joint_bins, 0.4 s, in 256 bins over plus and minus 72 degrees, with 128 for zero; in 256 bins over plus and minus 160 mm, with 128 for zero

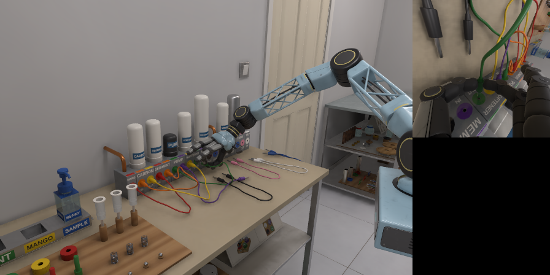R joints 60 67 55 92 -3 32 -99, 831 -138 851, 41 61 -68, 17 68 71, 8, tips 0 -18 158, 30 93 177, 0 13 160, -30 97 176. Torso joints 455. Base. Camera 244 987 1415, 43 -84 -33, -89 -46 0

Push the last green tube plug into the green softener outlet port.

126 129 128 125 128 129 128 0 128 128 128 128 129 127 128 128 128 128 126 129 128 128 128 128
